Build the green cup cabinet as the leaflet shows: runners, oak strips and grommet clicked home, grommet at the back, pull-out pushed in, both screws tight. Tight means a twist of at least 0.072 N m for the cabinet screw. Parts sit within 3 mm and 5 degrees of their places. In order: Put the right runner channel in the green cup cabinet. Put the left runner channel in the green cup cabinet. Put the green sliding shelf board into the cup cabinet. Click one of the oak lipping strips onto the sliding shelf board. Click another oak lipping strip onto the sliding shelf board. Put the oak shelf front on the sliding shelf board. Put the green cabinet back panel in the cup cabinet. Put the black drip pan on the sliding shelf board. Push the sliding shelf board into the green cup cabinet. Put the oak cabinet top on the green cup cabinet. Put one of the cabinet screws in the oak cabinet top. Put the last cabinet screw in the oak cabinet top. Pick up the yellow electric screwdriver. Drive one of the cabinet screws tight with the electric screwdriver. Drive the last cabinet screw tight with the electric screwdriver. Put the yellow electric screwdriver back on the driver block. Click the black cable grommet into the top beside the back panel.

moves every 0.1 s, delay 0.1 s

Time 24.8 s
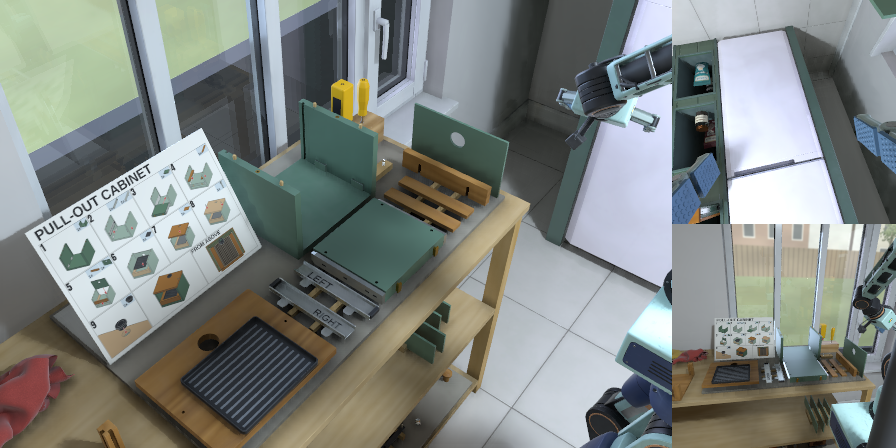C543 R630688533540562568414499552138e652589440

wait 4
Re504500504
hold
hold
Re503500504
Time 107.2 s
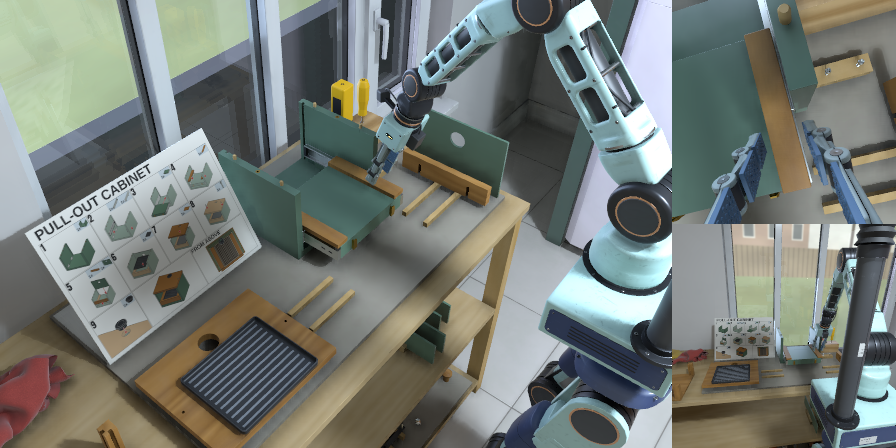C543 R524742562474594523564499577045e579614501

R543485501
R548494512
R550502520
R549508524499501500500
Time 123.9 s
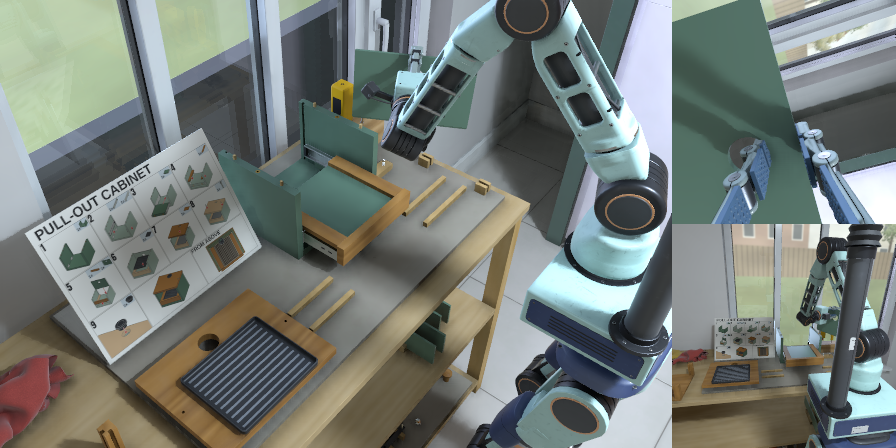C543 R537680574513500599504400499029e567607483

R441491498501478500500
R439497504501477500500
R438500506501476500500
R438501507500476499500
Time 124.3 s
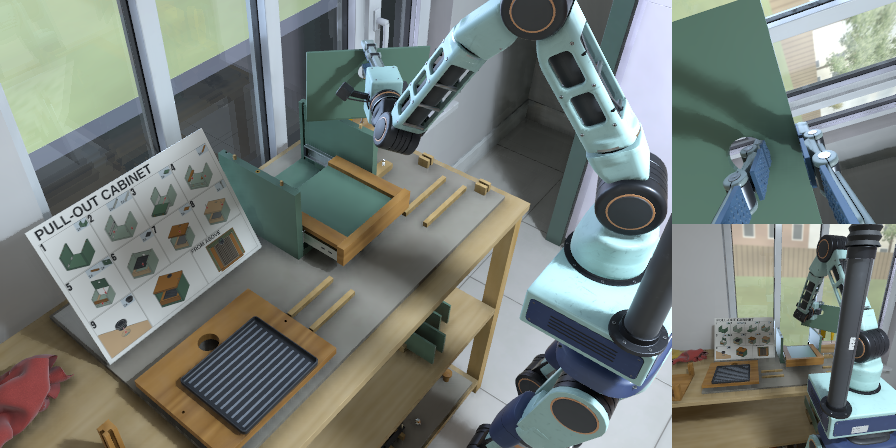C543 R511677573481498598504400499029e568605482

R438500507500476499500
R438500506500476499500
R441503507500477499500
R444504509500478499500
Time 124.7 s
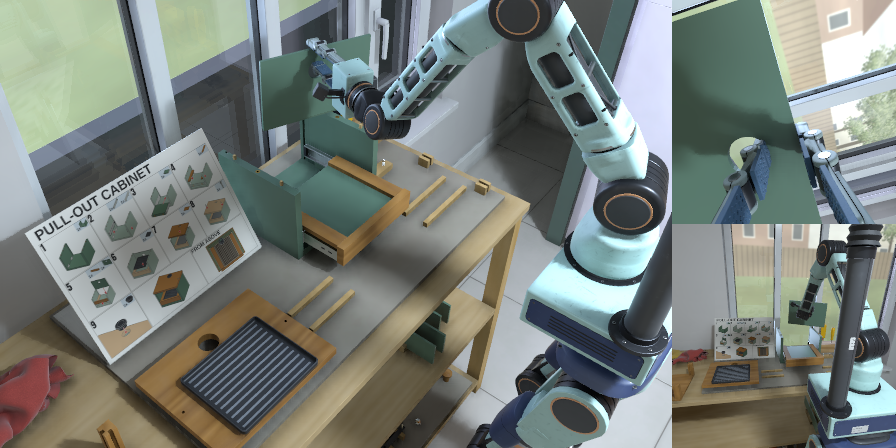C543 R484677575449498586503400500029e566608486

R451509512500480498500
R459513513500483497500
R469516513500488497500e493518525
R477516512500492498500e494517521
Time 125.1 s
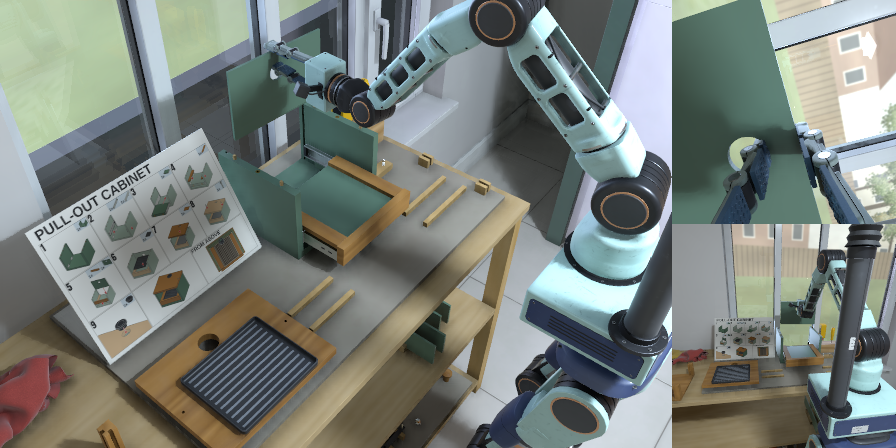C543 R463681580427500569500400499029e562615495

R487512509500495499500e494513513
R494508505
R499503503
hold
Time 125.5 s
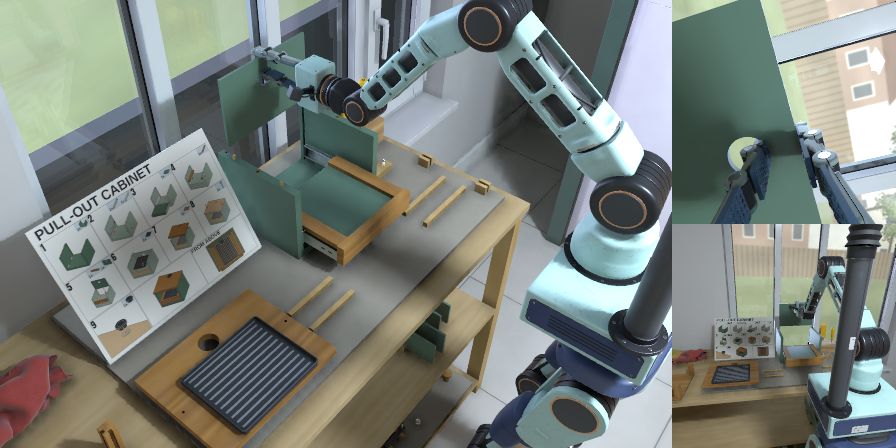C543 R458686583423501564498400499029e559621501

hold
hold
R499501499499500501500
R498502497
R498503497
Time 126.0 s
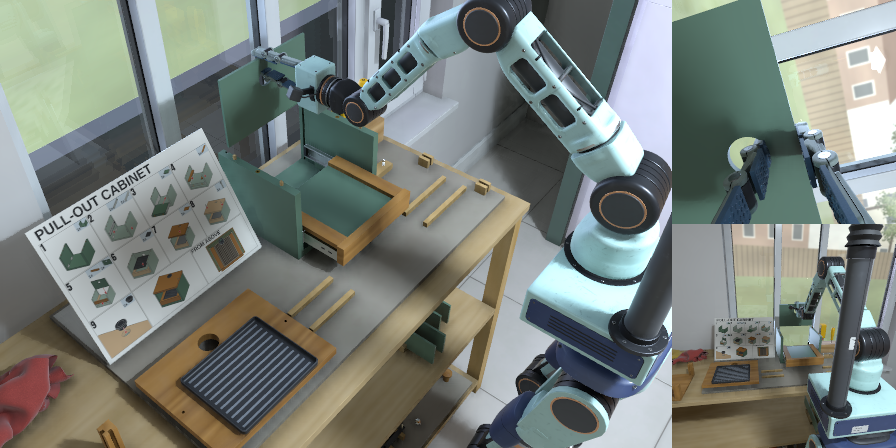C543 R458686583423501564499400500029e559621501

R498503497
R499503498
R500503499
R500505499
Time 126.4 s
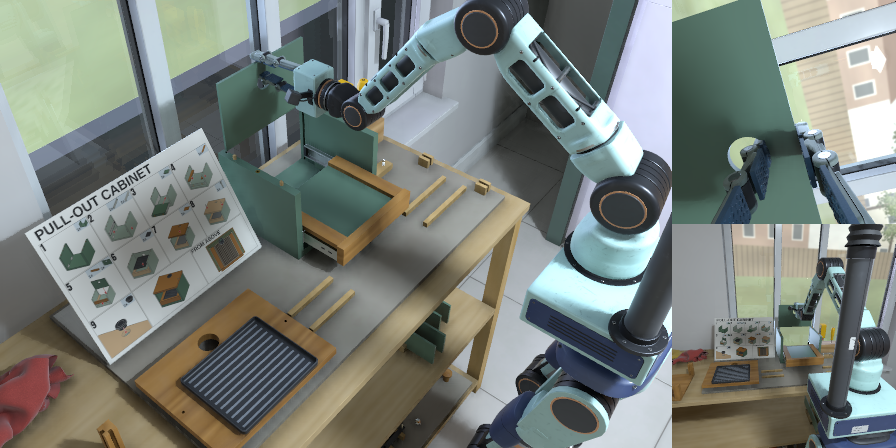C543 R457688582423501564499400500029e558622501

R500506500
R500506500
R500505500
hold
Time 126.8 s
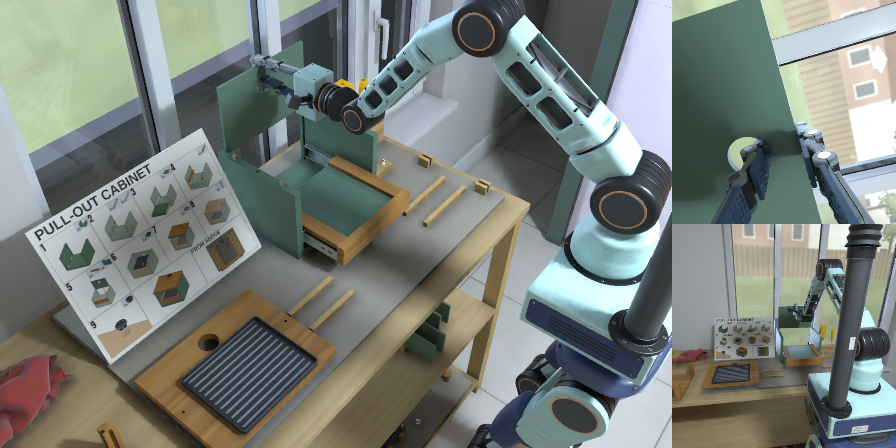C543 R457690582423501564499400500029e557623501

R500500500
hold
hold
R500507500
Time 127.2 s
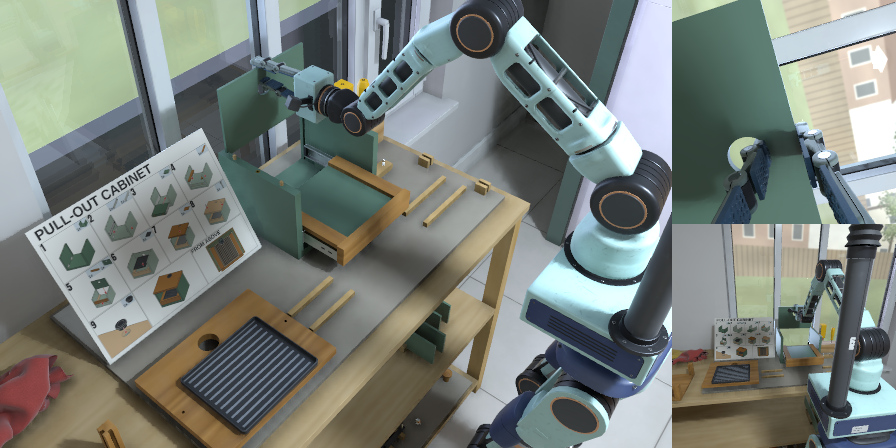C543 R457691582423501564499400500029e556624502

R500516500
R500526500
R501533500
R501536500
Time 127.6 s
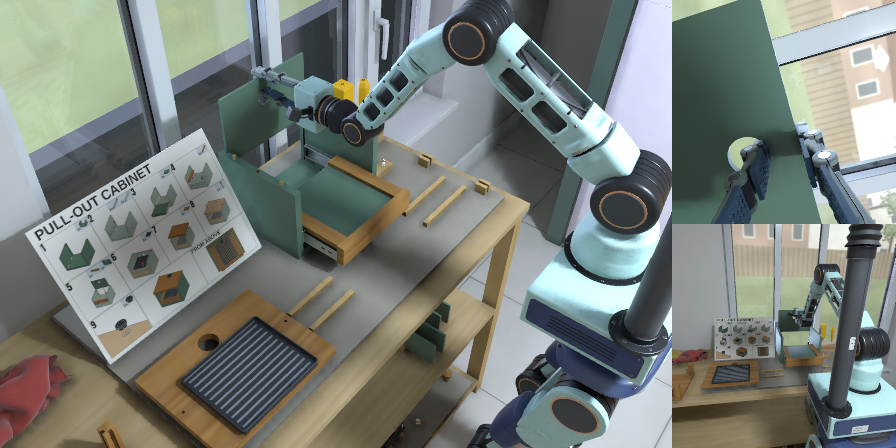C543 R457699582423501564499400500029e554628503

R500536500
R501536500
R501536500e491526509
R501536500e492527510
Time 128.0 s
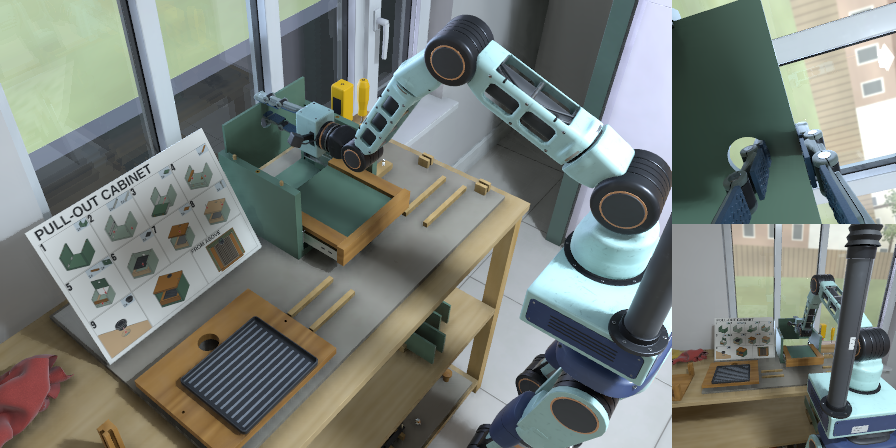C543 R457715581423500564499400500029e548639506

R501534500
R501528501
R501520501
R501513500
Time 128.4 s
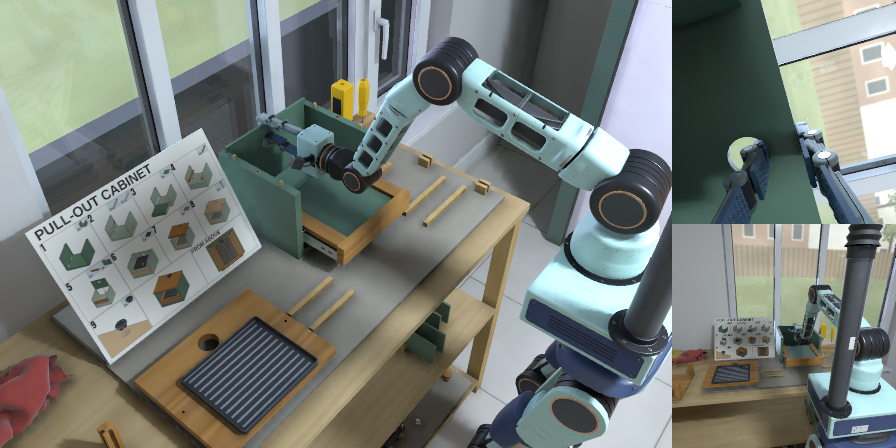C543 R457728581423500564499400500029e544651510

R501507501499501500500
R501503501
hold
hold
R501501500499500500517
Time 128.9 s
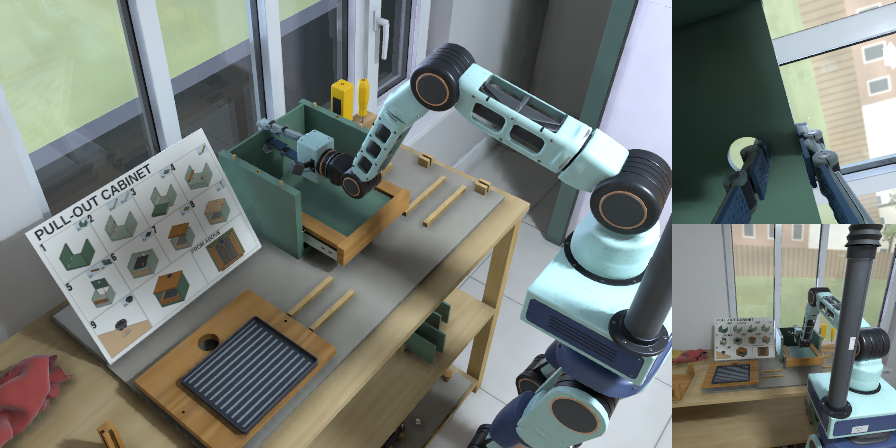C543 R457731581423501564499400500029e544654510

hold
hold
hold
hold
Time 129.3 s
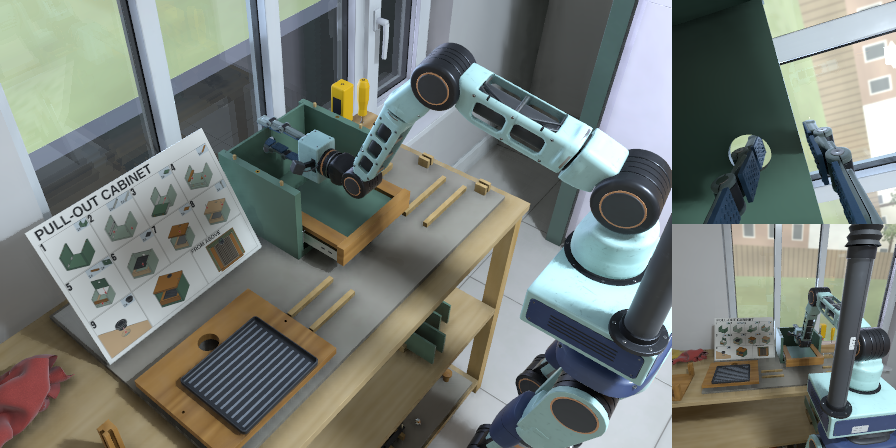C543 R457731582423501564499400501047e544654510

hold
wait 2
R503500498
R507500495
R513499489
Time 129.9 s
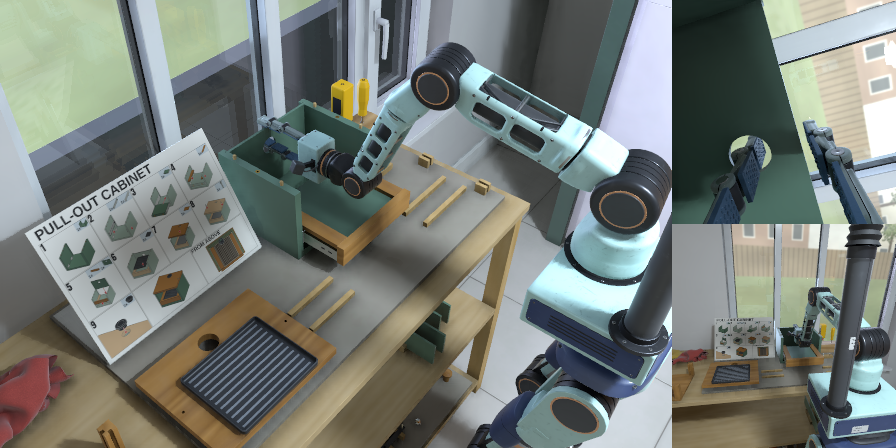C543 R458731581423501564499400501047e544653510

R519498483500500500469
R525495476499502500500
R530493470498503499500e506475491
R534491462495505497500
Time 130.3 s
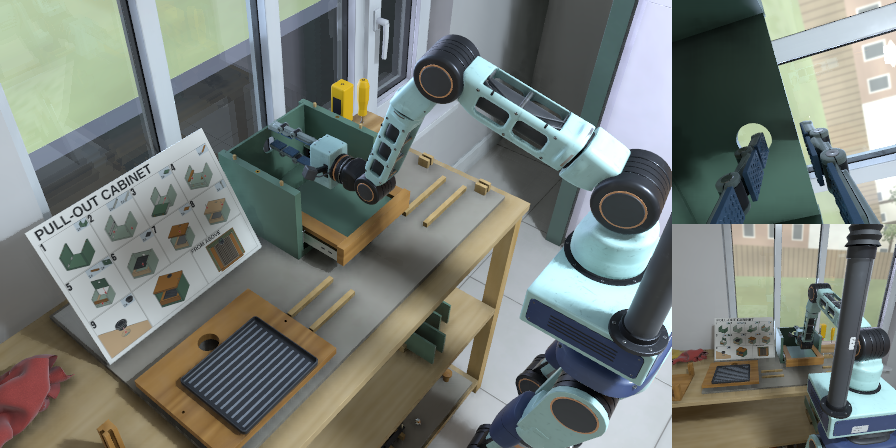C543 R466730574424502565499400502034e545648508

R538490458493508496500
R536490454492509496500
R534492453490510496500
R528494450487510497500e513467475
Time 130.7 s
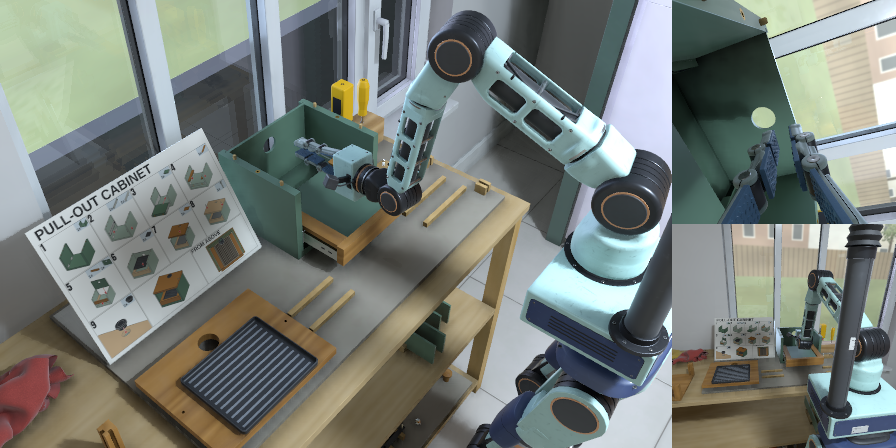C543 R481727557431512571494401512016e548632500

R518497447485510500500e512473476
R505502444482510502500e509479476
R495505441479511504500e507483478
R490506439477511506500
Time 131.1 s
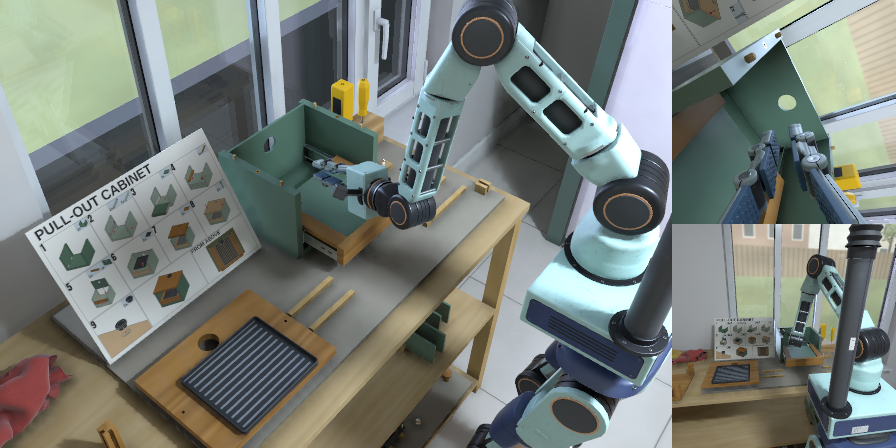C543 R490725535442530576497406534016e554620489

R489506438477510506500
R489506438477510505500
R487506438477510505500
R484507440479510504500e497501492
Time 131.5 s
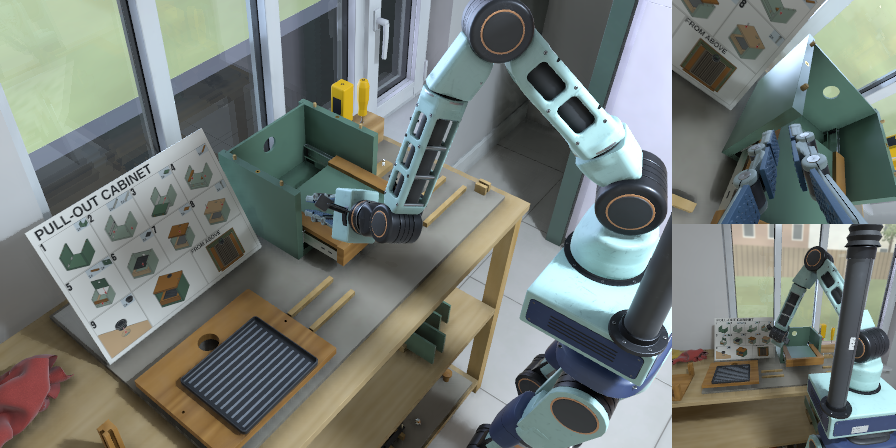C543 R486728508450550571512423563016e556615481

R480508442480509503500
R477509443482509502500
R475510444483509501500
R474510444483510500500
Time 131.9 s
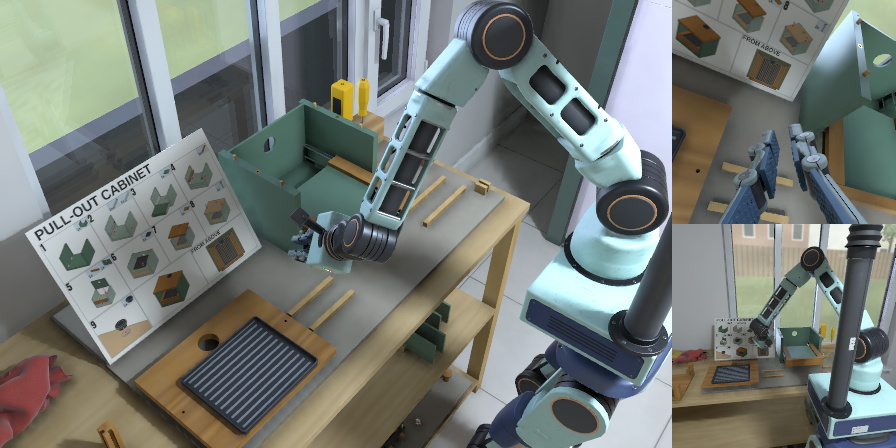C543 R478731483457567560526445580016e552618477

R474510445482510500500
R474509445483509500500
R474509445483509500500
R474510444483509501500
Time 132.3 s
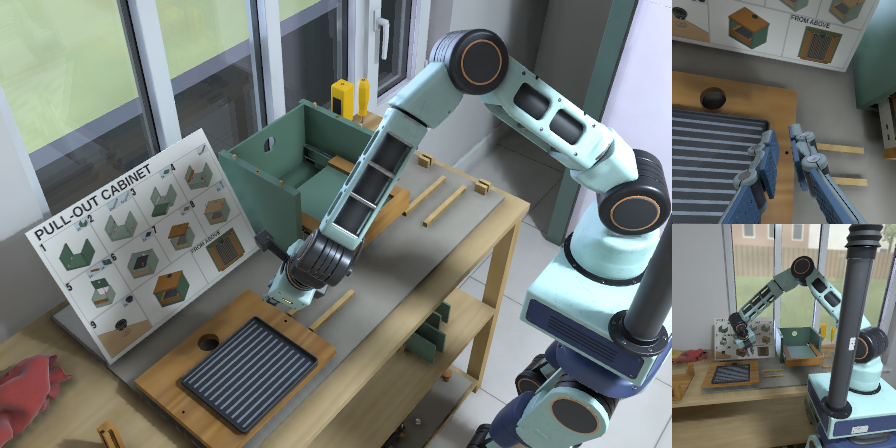C543 R467736459466581547539466586016e544627472

R474510446483509501500
R473511449483510499500
R472514454484510497500
R470516460485510495500
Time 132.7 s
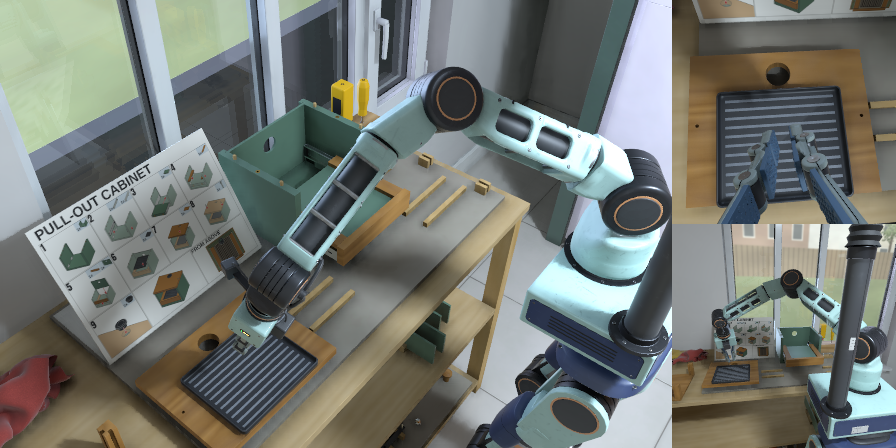C543 R456740435473591530552487585016e536640466

R471516467486510494500
R478514477489508495500
R485510486493505497500
R492505493496502499500
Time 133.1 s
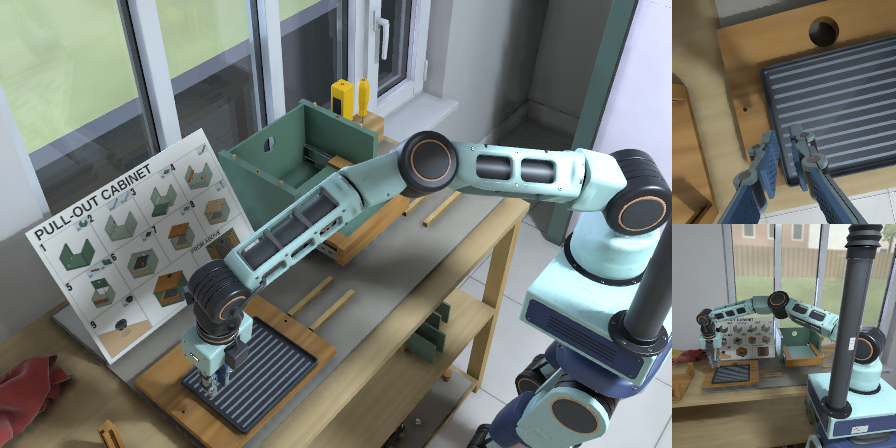C543 R445747420486598514563498578016e529661454

hold
hold
hold
hold
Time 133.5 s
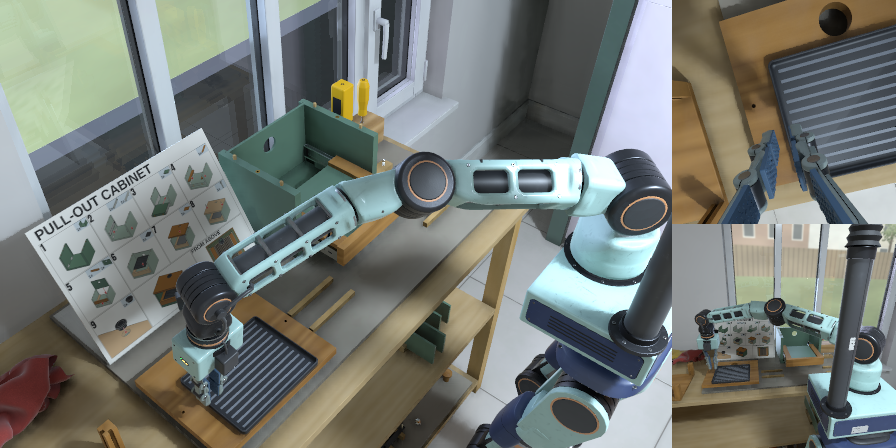C543 R443748418487599511564500576016e528666452

R499506501
R498513502501501500500
R497522503
R497526503
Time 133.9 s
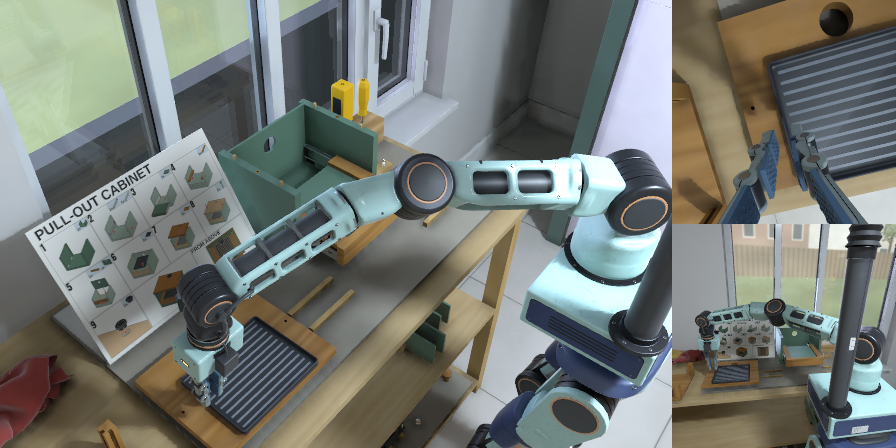C543 R442751419487598512565500576016e528668451

R498523503
R498516502
R499509501
R499504500
